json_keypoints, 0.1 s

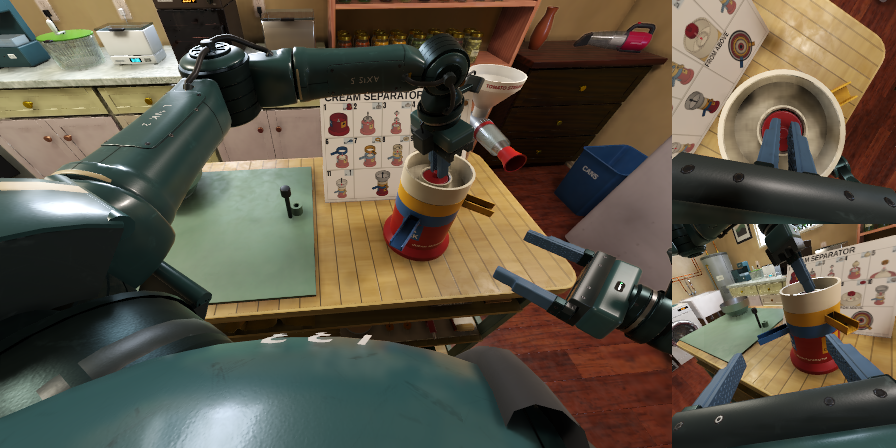R 443 -93 196, 31 93 -17, 95 -32 0, 99. L 578 77 216, 28 -20 -94, -58 -81 0, 11. Base. Head 31 48. Camera 97 40 527, 58 34 -74, 51 -86 0
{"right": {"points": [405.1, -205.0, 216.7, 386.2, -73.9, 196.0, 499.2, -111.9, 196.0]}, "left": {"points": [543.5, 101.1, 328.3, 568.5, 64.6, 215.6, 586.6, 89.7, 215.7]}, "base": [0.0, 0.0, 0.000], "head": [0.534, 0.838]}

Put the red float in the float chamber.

{"right": {"points": [405.5, -205.0, 216.7, 386.2, -74.0, 196.0, 499.4, -111.7, 195.9]}, "left": {"points": [543.7, 101.1, 328.3, 565.0, 59.8, 215.6, 590.1, 94.6, 215.8]}, "head": [0.533, 0.838]}
